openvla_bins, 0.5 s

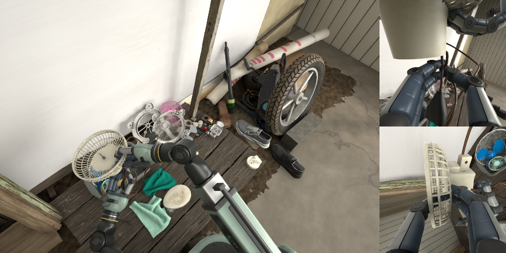R -239 99 790, -91 11 40, 39 56 73, 0, tips 0 7 138, 12 20 150, -12 19 149. L -238 160 879, 20 -90 39, 96 11 -26, 0, tips 0 5 143, 12 -1 145, -12 1 144. Camera 1340, 8 -56 -82

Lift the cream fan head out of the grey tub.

128 128 128 128 128 128 0 128 128 128 128 128 128 128 128 128 128 127 128 128 128 128 0 128 128 128 128 128 128 128 128 128
